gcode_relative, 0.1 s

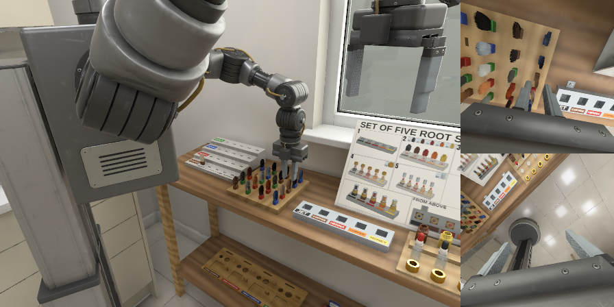R 430 -325 471, 0 0 -100, 0 -100 0, 110. L 559 108 90, 0 0 -100, 46 -89 0, 25. Base. Camera 54 -639 584, 33 85 -41, 92 -38 -6

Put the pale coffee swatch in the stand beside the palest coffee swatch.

T2 G91 G1 X0.2 Y0.6 Z-7.6
